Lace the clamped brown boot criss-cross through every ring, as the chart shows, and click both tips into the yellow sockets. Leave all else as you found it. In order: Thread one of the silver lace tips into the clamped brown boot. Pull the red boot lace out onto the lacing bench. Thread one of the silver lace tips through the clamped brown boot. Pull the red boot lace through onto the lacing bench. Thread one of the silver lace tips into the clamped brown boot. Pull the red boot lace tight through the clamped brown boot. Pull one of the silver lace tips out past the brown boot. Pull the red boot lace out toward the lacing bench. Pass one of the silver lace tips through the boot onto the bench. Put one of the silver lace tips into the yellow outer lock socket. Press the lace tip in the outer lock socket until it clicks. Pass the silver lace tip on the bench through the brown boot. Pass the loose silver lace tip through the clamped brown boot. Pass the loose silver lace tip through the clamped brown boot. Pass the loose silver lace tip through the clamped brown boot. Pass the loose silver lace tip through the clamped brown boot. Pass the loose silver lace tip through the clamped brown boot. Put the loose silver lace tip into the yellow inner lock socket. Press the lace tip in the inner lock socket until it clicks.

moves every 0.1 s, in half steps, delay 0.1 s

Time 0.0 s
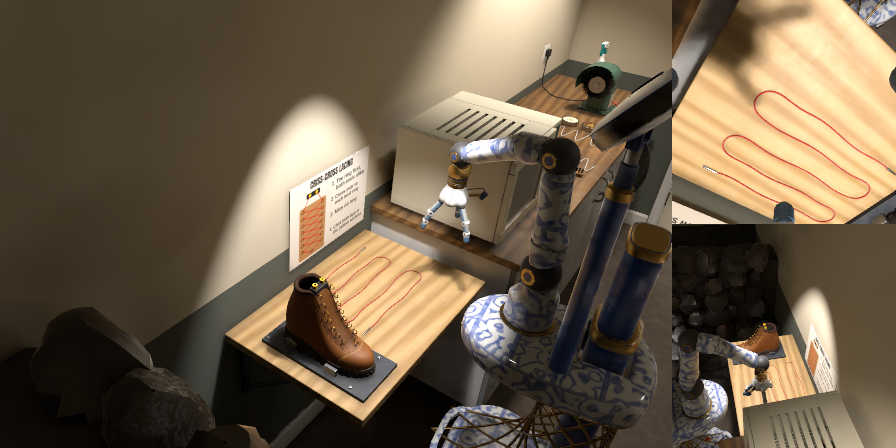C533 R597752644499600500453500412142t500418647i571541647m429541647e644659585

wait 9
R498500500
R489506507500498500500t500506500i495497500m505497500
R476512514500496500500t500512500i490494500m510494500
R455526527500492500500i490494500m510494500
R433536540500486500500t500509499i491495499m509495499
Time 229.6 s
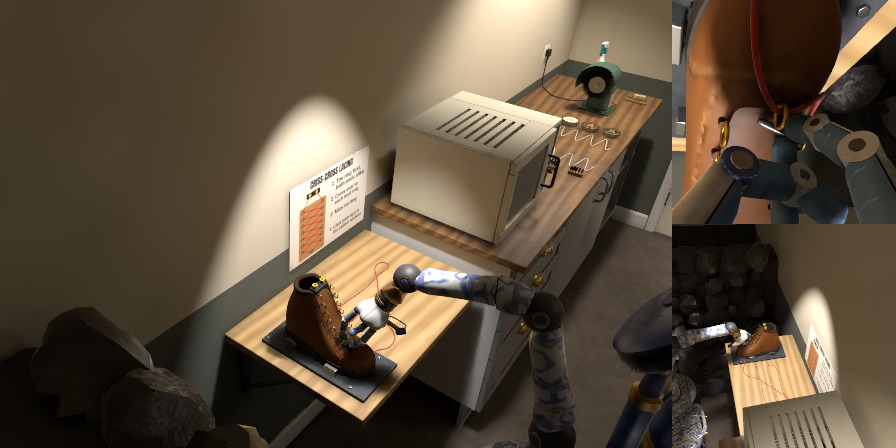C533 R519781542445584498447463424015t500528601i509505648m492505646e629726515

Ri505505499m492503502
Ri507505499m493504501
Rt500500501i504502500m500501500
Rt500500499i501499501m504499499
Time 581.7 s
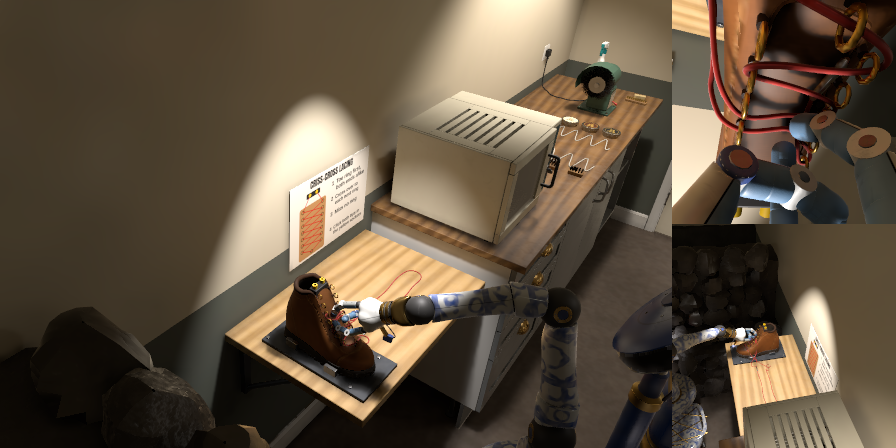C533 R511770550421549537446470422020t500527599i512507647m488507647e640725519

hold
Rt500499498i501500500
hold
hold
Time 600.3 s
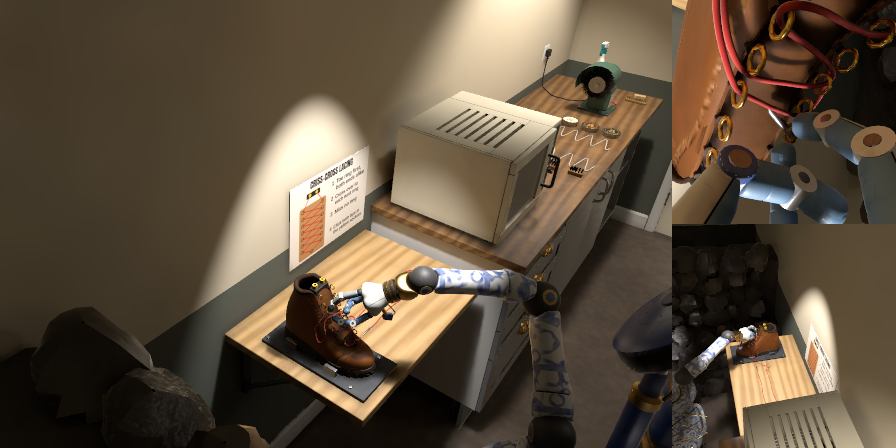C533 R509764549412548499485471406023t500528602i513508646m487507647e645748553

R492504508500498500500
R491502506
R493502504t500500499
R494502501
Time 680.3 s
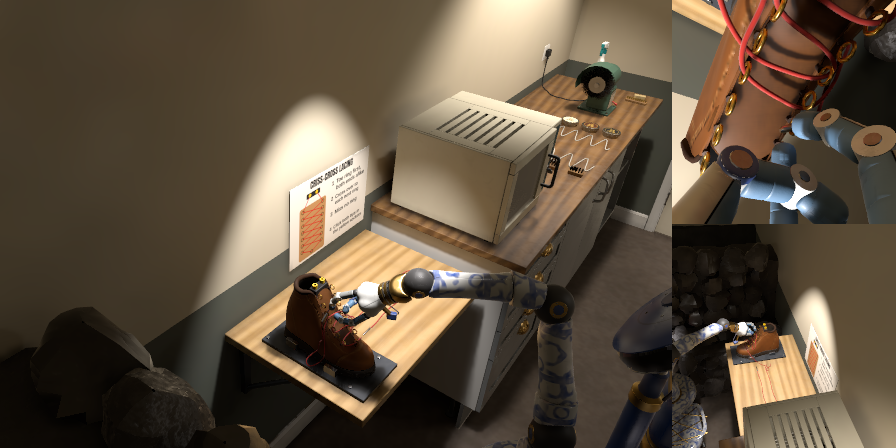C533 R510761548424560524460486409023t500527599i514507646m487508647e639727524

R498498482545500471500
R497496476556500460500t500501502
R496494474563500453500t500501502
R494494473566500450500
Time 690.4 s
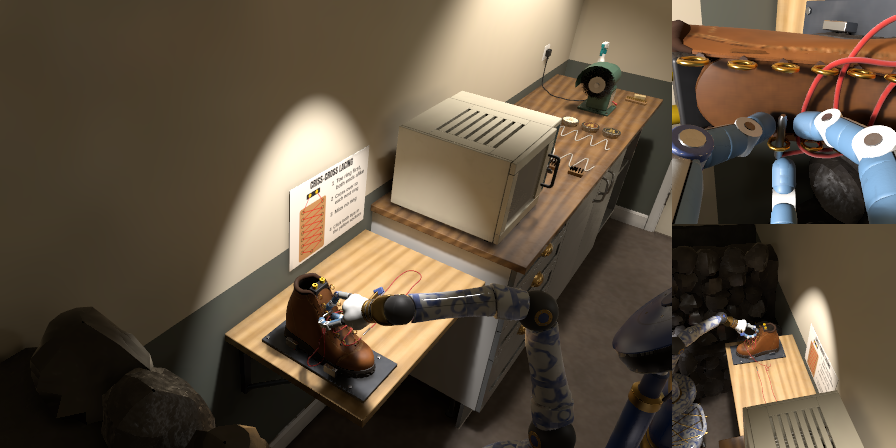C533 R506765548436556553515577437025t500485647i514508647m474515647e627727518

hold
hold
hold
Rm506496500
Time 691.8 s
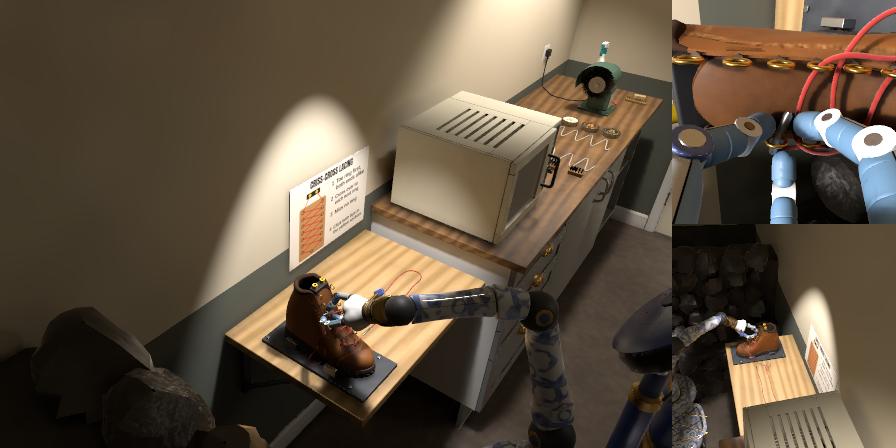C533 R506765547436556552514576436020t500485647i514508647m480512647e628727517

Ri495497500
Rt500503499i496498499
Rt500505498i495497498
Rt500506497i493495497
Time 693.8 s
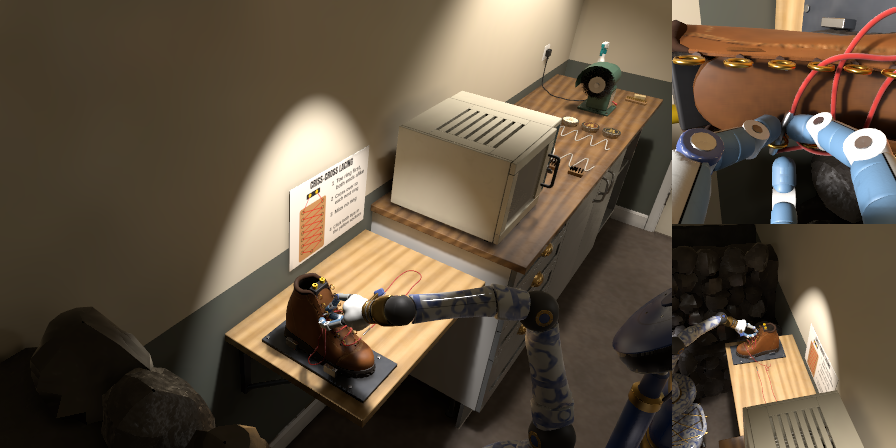C533 R506765548436556552514576436018t500489647i510505647m475514647e628727517

R498498500495504503500t500503498i497499500
R498496500493506506500i496498500
R498496500495504505500t500504497i495497499
R498498500497502503500t500504498i495496498
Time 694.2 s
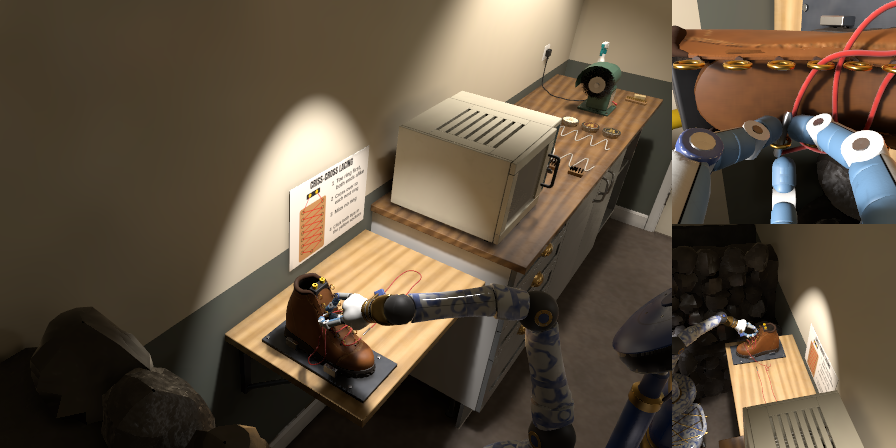C533 R506764548436556552510574433017t500490646i509506648m475514647e627727517

Ri495495496
hold
hold
Rt500499502i500498498m502499500
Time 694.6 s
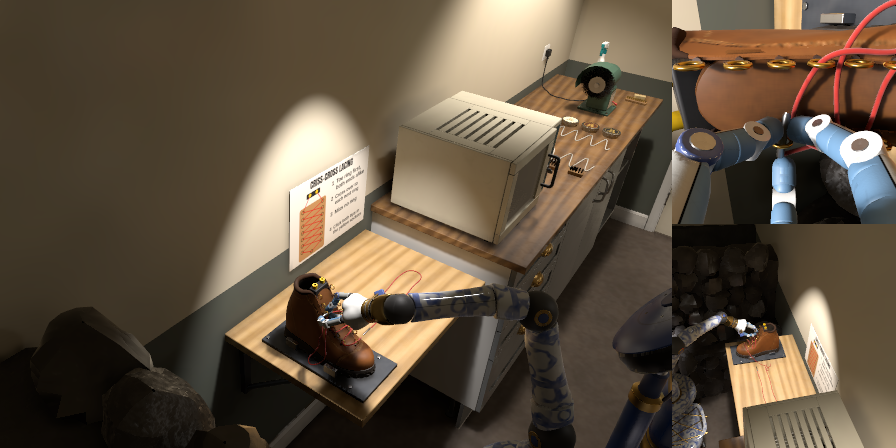C533 R506764548436556552509573433016t500491646i508506647m475514647e627727517

Rt500498502i501497498
Rt500498502i501496498
Rt500501500i500496498
Rt500503499i499497499
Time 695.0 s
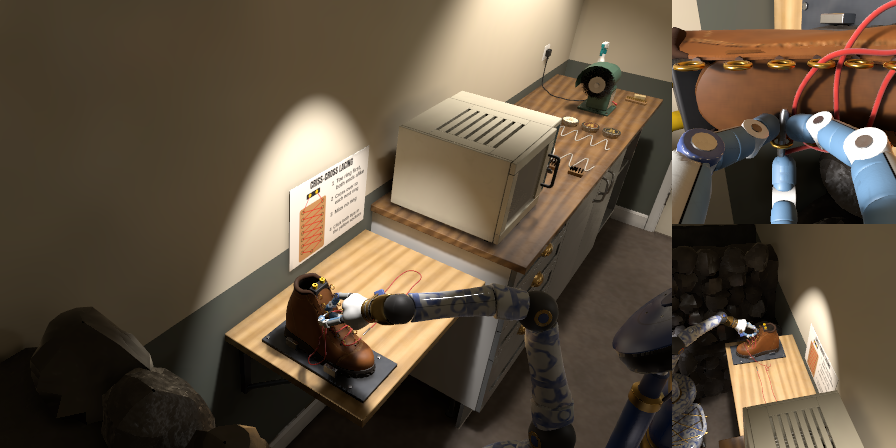C533 R506764548436556552509573433017t500488648i510504646m477514647e627727517

Rt500505497i497499500
hold
hold
hold
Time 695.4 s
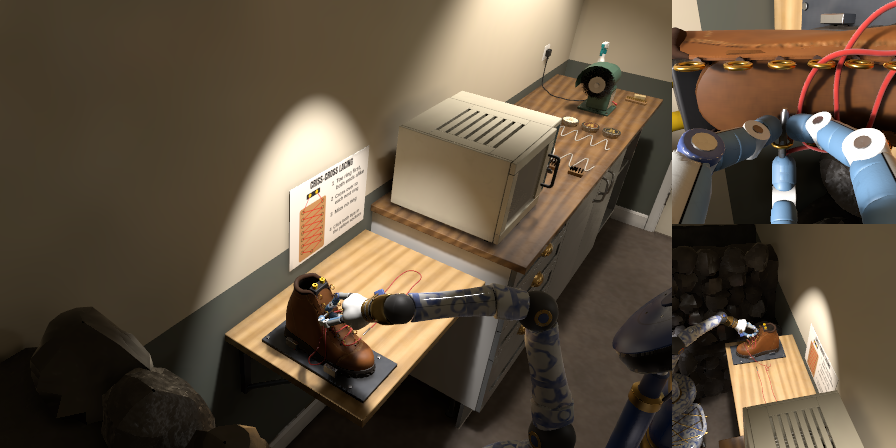C533 R506764548436556552509573433016t500490647i510505647m477513647e627727517

hold
Rt500497499i501502499
Rt500496499i502503499
Rt500495499i503503499
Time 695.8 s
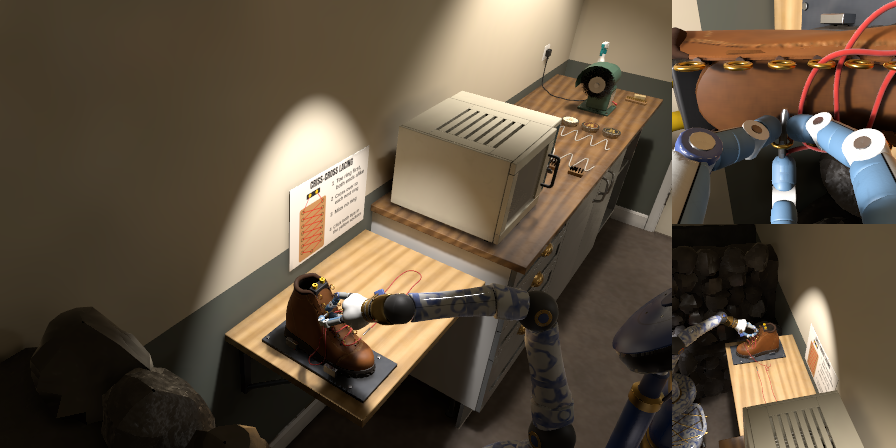C533 R506764548436556552509573433017t500488646i510506647m477513647e627727517

Rt500498500i501501500
Rt500501501i500499501
Rt500503501
Ri499499500
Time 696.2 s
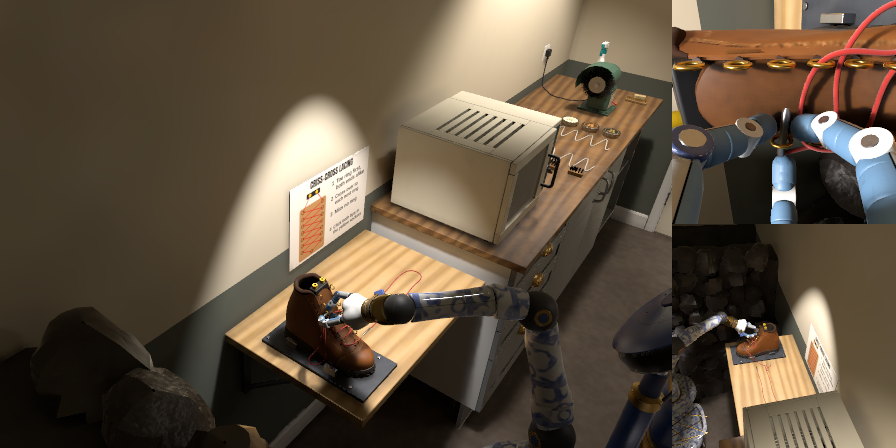C533 R506764548436556552509573433020t500486647i511507647m477513647e627727517

Ri499499500
hold
hold
Rm505497500
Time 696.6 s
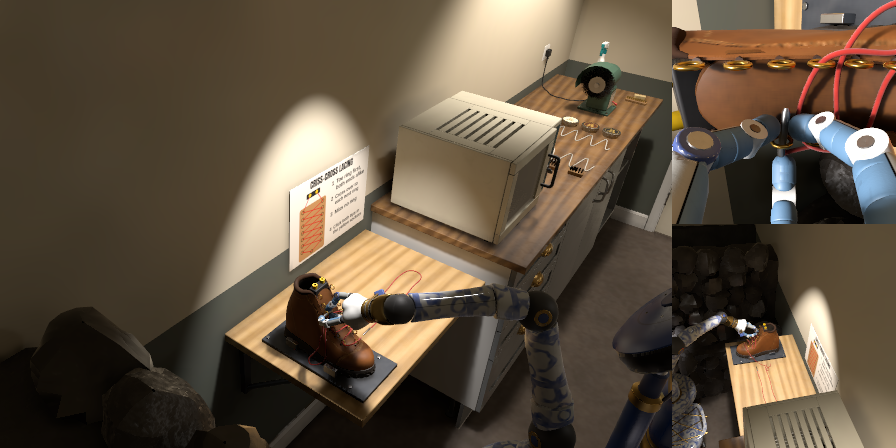C533 R506764548436556552509573433018t500488647i511506647m477513647e627727517

hold
hold
hold
hold
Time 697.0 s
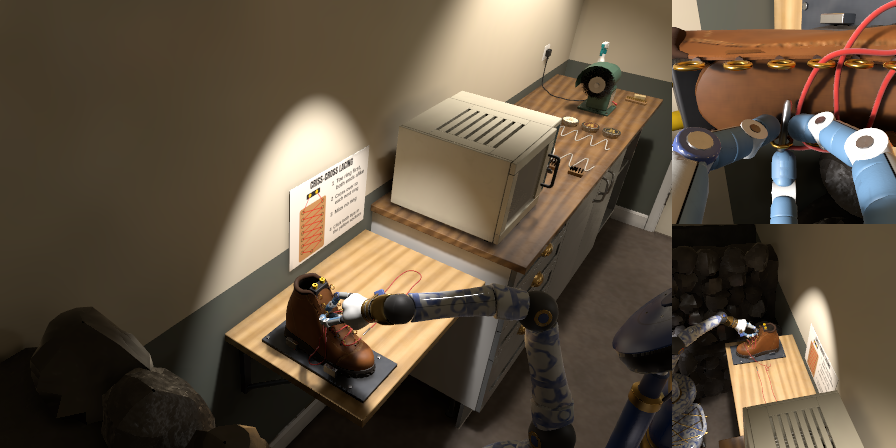C533 R506764548436556552509573433014t500488647i510506647m481511647e627727517

hold
hold
hold
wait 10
R500498502498498500500
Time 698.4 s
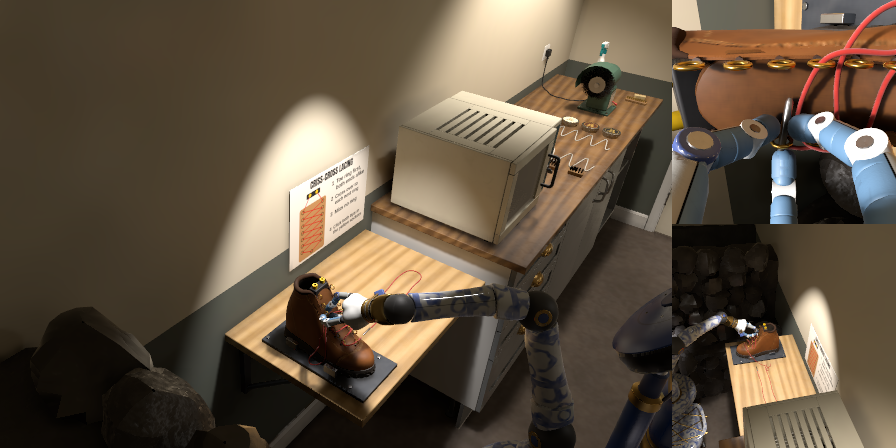C533 R506764548436556552509573433014t500488647i510506647m482511647e627727517

R500498502497496503500
R500500502495496503500
R500500502495494503500e511502512
R500500502495494503500
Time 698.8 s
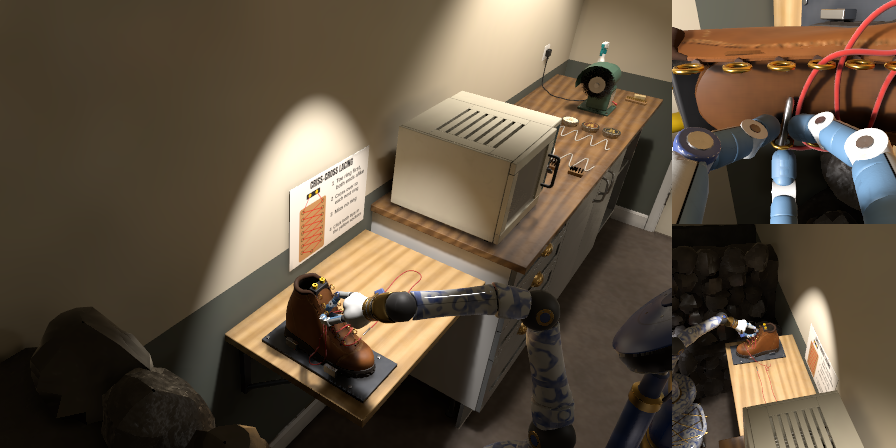C533 R505764548433556549510572431014t500488647i510506647m482511647e628727518

R501500504495494503500
R500500500495494503500
R500500502495494505500
R500500500495494505500
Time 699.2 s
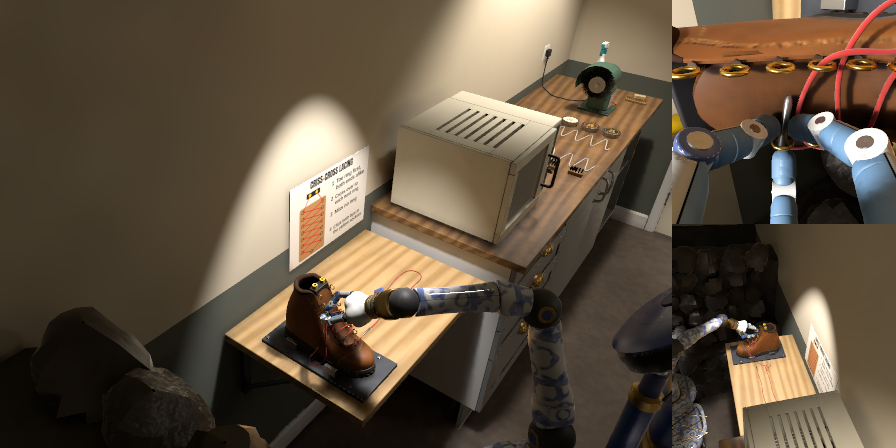C533 R505764548430556544511569429014t500488647i510506647m482511647e630727520

R500502502495494503500
hold
hold
hold
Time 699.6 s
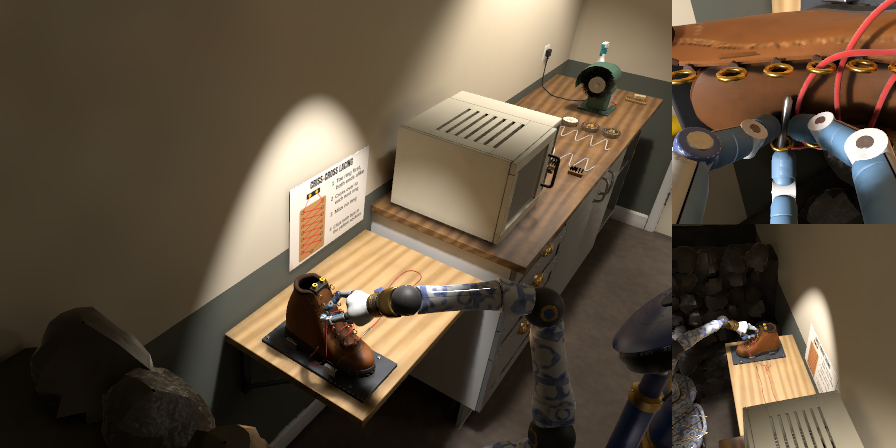C533 R505765548427556540512568427014t500488647i510506647m482511647e632727521

hold
hold
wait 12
Rt500504500i497498500
hold
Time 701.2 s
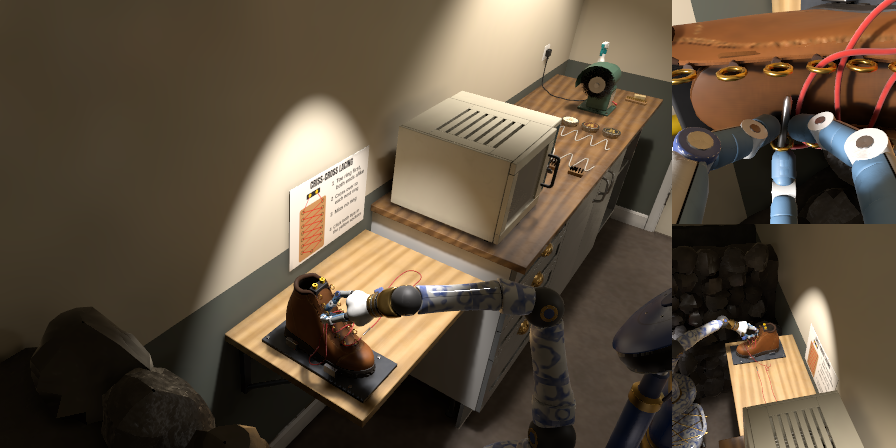C533 R505765548427556540512568427014t500488647i510506647m482511647e632728521

Ri496498500
R498502500t500505499i495497499
R498502500t500507497i493495497
Rt500508496i492494496
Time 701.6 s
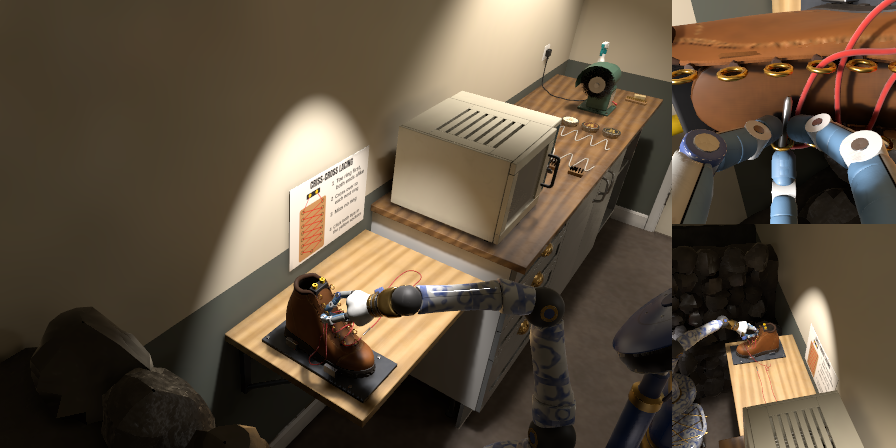C533 R505765548427556540512568427012t500490648i509506648m482511647e632727521

Rt500509495i491492494
Rt500509494i491491494
Ri492490494
hold
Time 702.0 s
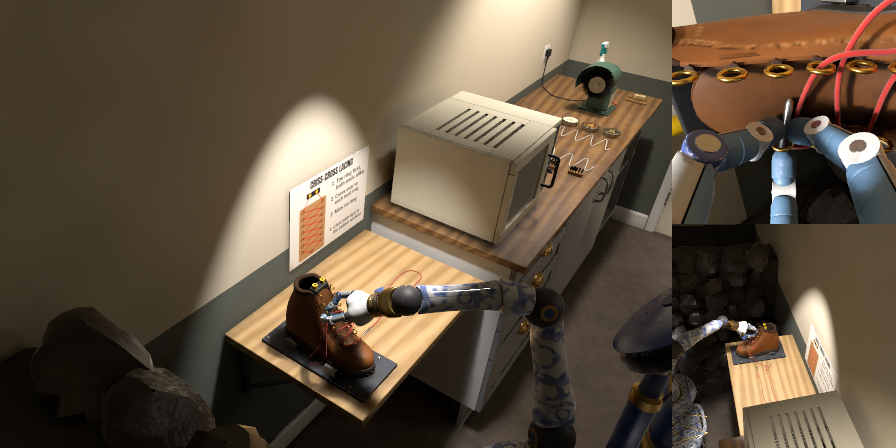C533 R506765548428556540512568427010t500492647i507506647m482511647e632727521

hold
Rt500497500i503502500
Rt500495500i504503500
Rt500494500i505503500
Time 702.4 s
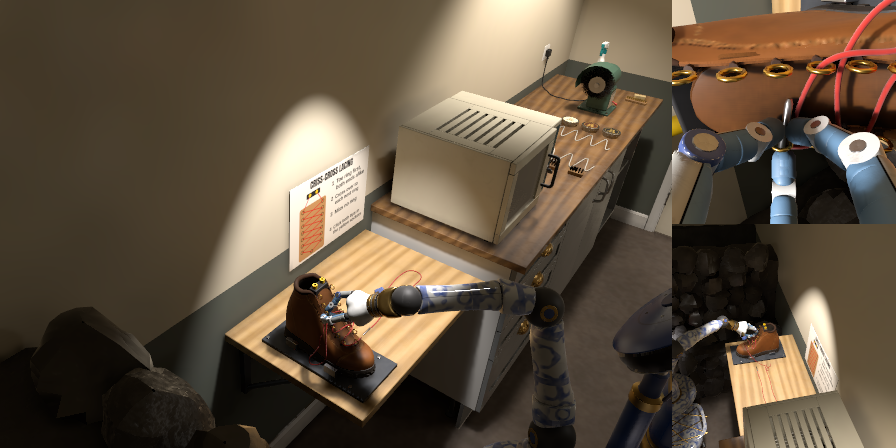C533 R505765548428556540512568427010t500491646i507506647m482511647e632727521

Ri505503501
Rt500500501i501500501
Rt500502501i500499500
Ri499498500
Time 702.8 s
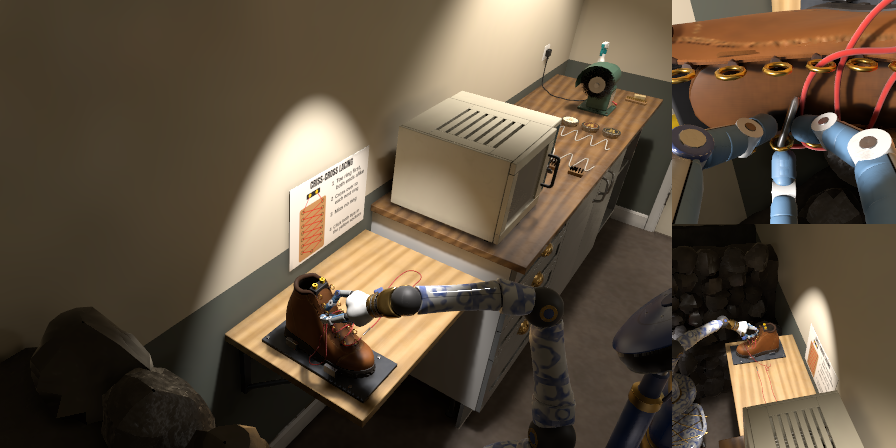C533 R505765548427556540512568427017t500486646i511508647m482511647e632728521

hold
hold
hold
hold
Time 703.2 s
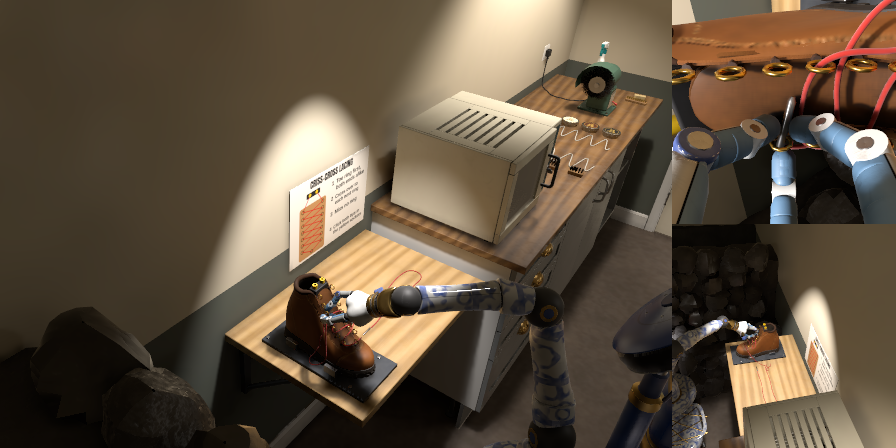C533 R505765548427556540512568427014t500488647i510507647m482511647e632728521

R499500502498498500500
hold
R499502502499496502500
hold
